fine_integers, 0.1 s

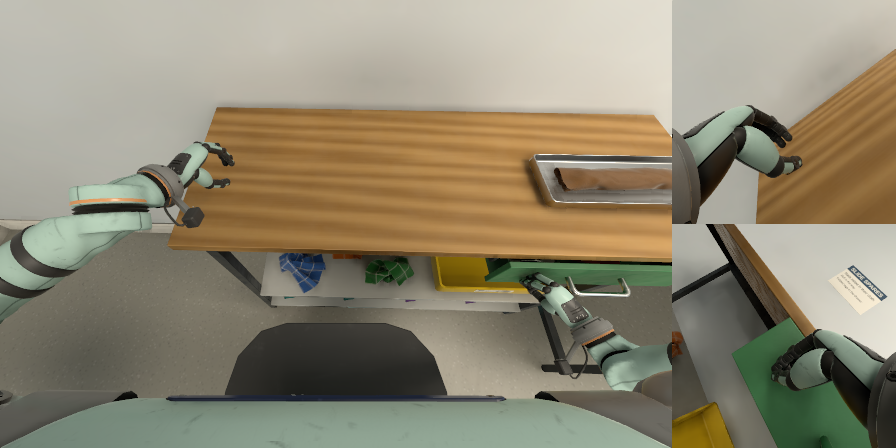R 286 -436 763, 65 13 -75, 64 42 64, 0, tips 13 36 104, 18 43 105, 4 40 103. L 447 210 961, 39 -30 -87, -90 9 -43, 23, tips 13 -21 104, 18 -57 105, 4 -57 105. Base. Head 0 55. Camera 123 -1 1355, 47 0 -88, 0 -100 0
28552,-43626,76287,13012,21631,6472,0,1270,3557,10377,1814,4347,10512,366,4038,10342,44739,20955,96059,-19042,22414,-7467,2339,1265,-2138,10408,1769,-5728,10523,354,-5745,10531,0,0,0,7,9586

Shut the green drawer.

29426,-43655,76230,13014,21618,6482,0,1292,3878,10334,1705,4016,10424,328,4308,10510,44759,20956,96027,-19042,22414,-7465,2326,1275,-2116,10410,1766,-5694,10518,357,-5706,10527,-2,-6,2,-9,9591
